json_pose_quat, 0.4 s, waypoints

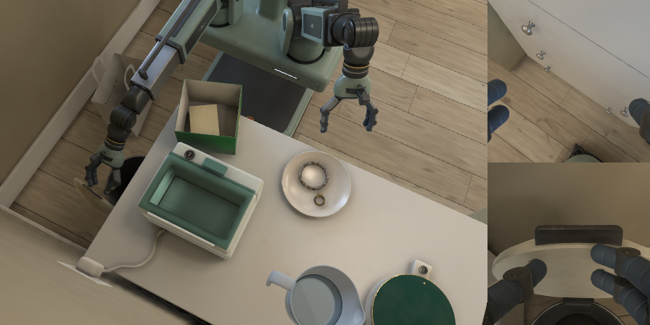R 788 -212 600, 75 -7 -66, -11 -99 -2, 35, tips 0 -27 146, 12 26 147, -12 26 147. L 410 395 895, 42 27 -87, 53 -85 0, 99, tips 0 59 146, 12 -58 147, -12 -58 146. Camera 951 328 1797, -34 -13 -93, -43 90 3
{"right": {"position": [0.788, -0.212, 0.600], "rotation": [0.015, 0.908, -0.053, 0.415], "gripper": 0.035, "thumb": [0.000, -0.027, 0.146], "index": [0.012, 0.026, 0.147], "middle": [-0.012, 0.026, 0.147]}, "left": {"position": [0.410, 0.395, 0.895], "rotation": [0.073, -0.929, -0.265, -0.248], "gripper": 0.099, "thumb": [0.000, 0.059, 0.146], "index": [0.012, -0.058, 0.147], "middle": [-0.012, -0.058, 0.146]}}

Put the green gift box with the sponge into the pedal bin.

{"right": {"position": [0.724, -0.169, 0.742], "rotation": [0.006, 0.912, -0.027, 0.409], "index": [0.012, 0.025, 0.147], "middle": [-0.012, 0.025, 0.147]}, "left": {"gripper": 0.100}}
